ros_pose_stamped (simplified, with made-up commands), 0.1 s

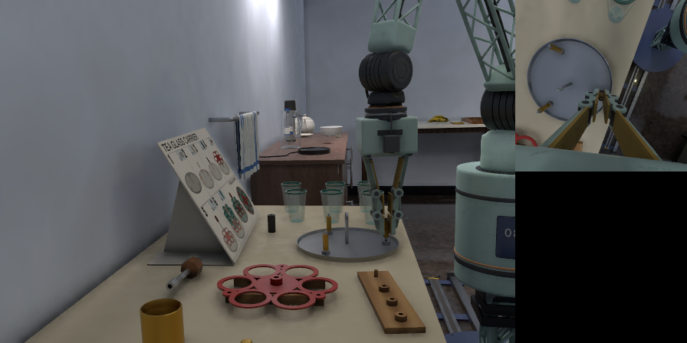R 423 -362 54, 0 1 -100, -19 98 1, 10. Camera 1535 -396 358, -96 -22 -16, -22 97 -4
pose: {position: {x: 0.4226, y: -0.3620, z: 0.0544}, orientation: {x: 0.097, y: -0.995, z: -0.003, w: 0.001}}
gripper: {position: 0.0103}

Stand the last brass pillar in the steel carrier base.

pose: {position: {x: 0.4228, y: -0.3622, z: 0.0466}, orientation: {x: 0.097, y: -0.995, z: -0.001, w: 0.000}}
gripper: {position: 0.0000}
